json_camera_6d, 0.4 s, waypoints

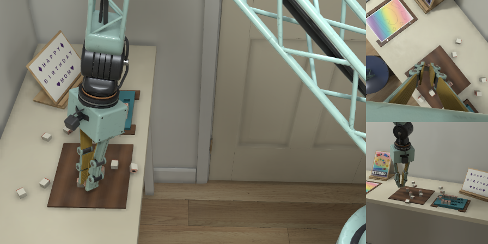R -235 140 1228, -19 81 55, -68 -52 52, 17. Base. Camera 1035, 1 -71 -70
{"arm": {"position": [-0.235, 0.140, 1.228], "rotation": [-0.710, 0.272, -0.649, -0.676, -0.519, 0.522], "gripper": 0.017}, "base": [0.000, 0.000, 0.000]}

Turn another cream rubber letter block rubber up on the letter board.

{"arm": {"position": [-0.205, 0.074, 1.297], "rotation": [-0.443, -0.067, -0.894, -0.798, -0.425, 0.427], "gripper": 0.010}, "base": [0.000, 0.000, 0.000]}
